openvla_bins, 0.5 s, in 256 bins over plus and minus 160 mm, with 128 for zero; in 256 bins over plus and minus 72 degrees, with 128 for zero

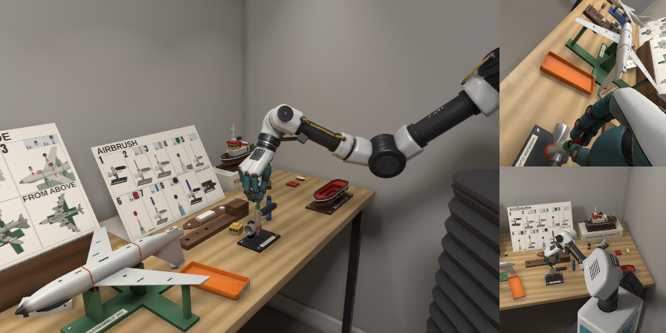R 23 87 1017, 0 95 32, -63 25 -74, 3, tips 16 36 124, 23 54 125, 7 54 125, -10 42 56, -22 42 51. Base. Camera 538, 0 -95 -31

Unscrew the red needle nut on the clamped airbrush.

128 128 128 128 73 111 0 128 128 128 128 128 128 128 128 128 128 128 128 128 128 128 128 128 128
